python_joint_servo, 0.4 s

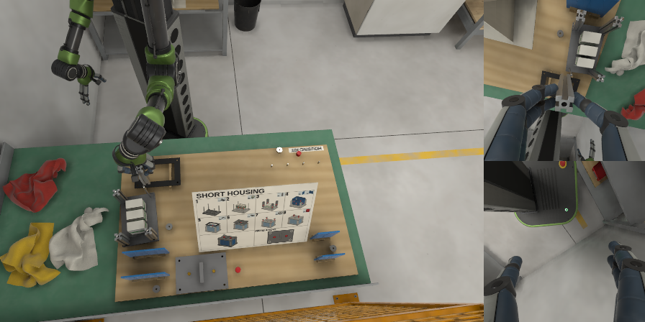R joints 1 -28 84 0 -96 -1, 128 -222 789, 0 0 -100, 100 0 0, 126, tips 0 -75 146, 12 74 147, -12 74 147. L joints 26 7 113 40 -106 119, 482 346 1133, -1 2 -100, 63 -78 -2, 18, tips 0 18 145, 12 -18 146, -12 -18 146. Torso joints 843. Base. Camera 717 747 2075, -40 -12 -91, -41 91 7
right.servo_j([0.011, -0.490, 1.461, -0.007, -1.668, -0.010])
right.gripper.move(0.126)
right.move_thumb(0.000, -0.075, 0.146)
right.move_index(0.012, 0.074, 0.147)
right.move_middle(-0.012, 0.074, 0.147)
left.servo_j([0.458, 0.125, 1.976, 0.691, -1.846, 2.072])
left.gripper.move(0.018)
left.move_thumb(0.000, 0.018, 0.145)
left.move_index(0.012, -0.018, 0.146)
left.move_middle(-0.012, -0.018, 0.146)
torso.move(0.843)
base.move(0.000, 0.000, 0.000)

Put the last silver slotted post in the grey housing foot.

left.servo_j([0.415, 0.127, 1.892, 0.690, -1.809, 1.987])
left.gripper.move(0.003)
left.move_thumb(0.000, 0.005, 0.141)
left.move_index(0.012, -0.005, 0.141)
left.move_middle(-0.012, -0.006, 0.142)
